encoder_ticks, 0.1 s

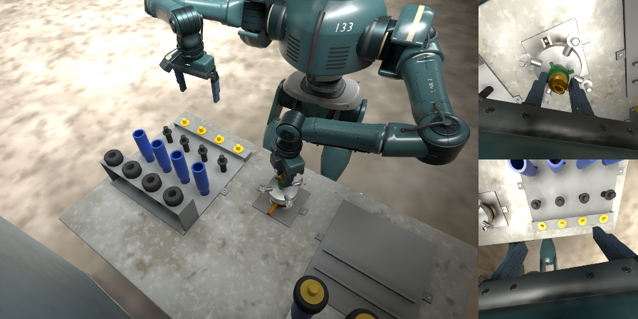R joints 112 70 -94 127 -74 99 -121, 337 -272 1027, -1 -1 -100, 0 -100 1, 110. L joints 84 23 -98 107 -99 81 44, 389 38 850, 1 0 -100, 65 76 1, 37. Torso joints 365. Base. Camera 868 186 1537, -54 -34 -77, -48 88 -5
3317,2842,982,3497,1208,3175,667,110,3003,2309,929,3263,920,2973,2554,37,365,0,0,2048

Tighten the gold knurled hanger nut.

3319,2842,983,3496,1210,3177,667,110,3001,2307,935,3262,920,2981,2884,37,363,0,0,2048
